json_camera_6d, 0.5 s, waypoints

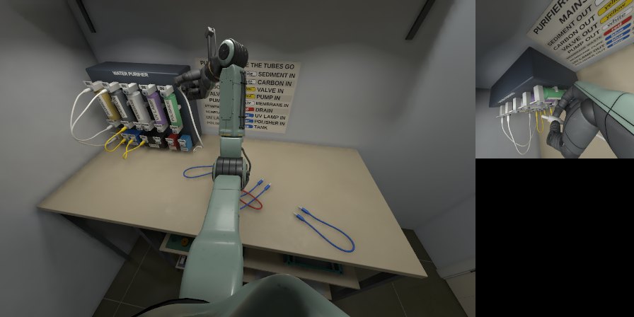R -231 -266 618, -98 19 8, 9 4 100, 0, tips 21 42 128, 25 66 130, 8 55 75, -13 52 67. Base. Head -53 43. Camera 626, 0 -73 -68
{"arm": {"position": [-0.231, -0.266, 0.618], "rotation": [-0.187, -0.981, 0.059, 0.086, 0.043, 0.995], "gripper": 0.000, "thumb": [0.021, 0.042, 0.128], "index": [0.025, 0.066, 0.130], "middle": [0.008, 0.055, 0.075], "ring": [-0.013, 0.052, 0.067]}, "base": [0.000, 0.000, 0.000], "head": [-0.921, 0.749]}

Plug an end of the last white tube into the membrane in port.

{"arm": {"position": [-0.376, -0.252, 0.640], "rotation": [0.113, -0.900, 0.421, 0.010, 0.425, 0.905], "gripper": 0.000, "thumb": [0.028, 0.066, 0.113], "index": [0.030, 0.044, 0.115], "middle": [0.008, 0.055, 0.075], "ring": [-0.013, 0.052, 0.067]}, "base": [0.000, 0.000, 0.000], "head": [-0.922, 0.749]}
